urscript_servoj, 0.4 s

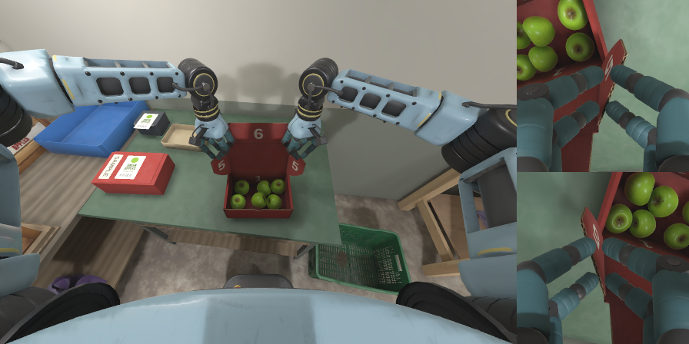R joints 92 35 -90 93 -85 91 129, 489 -123 231, -5 3 -100, -32 95 5, 4, tips 19 -13 130, 19 7 128, -19 9 129, -19 -12 130. L joints 113 31 -117 93 -67 75 126, 489 122 231, -5 -3 -100, 31 95 -5, 4, tips 19 13 130, 19 -7 128, -19 -11 129, -19 10 129. Torso joints 771. Base. Head 0 55. Camera 127 0 640, 57 0 -82, 0 -100 0
servoj([1.6000, 0.6157, -1.5674, 1.6196, -1.4858, 1.5884, 2.2513]) # right
rq_move(245) # right
set_thumb([0.019, -0.013, 0.130]) # right
set_index([0.019, 0.007, 0.128]) # right
set_middle([-0.019, 0.009, 0.129]) # right
set_ring([-0.019, -0.012, 0.130]) # right
servoj([1.9699, 0.5389, -2.0474, 1.6211, -1.1709, 1.3093, 2.1958]) # left
rq_move(245) # left
set_thumb([0.019, 0.013, 0.130]) # left
set_index([0.019, -0.007, 0.128]) # left
set_middle([-0.019, -0.011, 0.129]) # left
set_ring([-0.019, 0.010, 0.129]) # left
set_torso([0.771])
set_base([0.000, 0.000, 0.0000])
set_head([-0.0023, 0.9581])

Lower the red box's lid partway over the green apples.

servoj([1.5419, 0.7457, -1.4674, 1.5506, -1.4272, 1.5115, 1.4581]) # right
rq_move(192) # right
set_thumb([0.019, -0.022, 0.131]) # right
set_index([0.019, 0.022, 0.131]) # right
set_middle([-0.019, 0.022, 0.131]) # right
set_ring([-0.019, -0.022, 0.130]) # right
servoj([1.8769, 0.7170, -1.9246, 1.5567, -1.1595, 1.2907, 1.4048]) # left
rq_move(193) # left
set_thumb([0.019, 0.022, 0.131]) # left
set_index([0.019, -0.022, 0.131]) # left
set_middle([-0.019, -0.023, 0.131]) # left
set_ring([-0.019, 0.022, 0.131]) # left
